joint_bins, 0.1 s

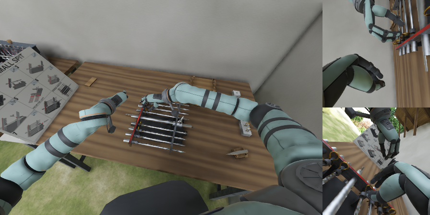R joints 47 48 -54 96 94 -35 -17, 508 -67 115, 16 34 -93, 41 83 37, 17, tips 12 24 105, 18 54 106, 3 55 105. L joints 41 33 -46 109 19 -57 17, 551 49 171, 75 11 -66, -40 86 -31, 3, tips 13 -31 104, 18 -47 105, 3 -47 105. Torso joints 291. Base. Camera 110 -21 614, 60 -17 -78, -25 -97 2

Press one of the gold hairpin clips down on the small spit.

130 128 126 134 104 122 162 57 128 128 128 128 128 128 128 128 128 128 128 128 128 128 128 128 12 128 128 128 128 128 128 128 128 128 128 128 128 128
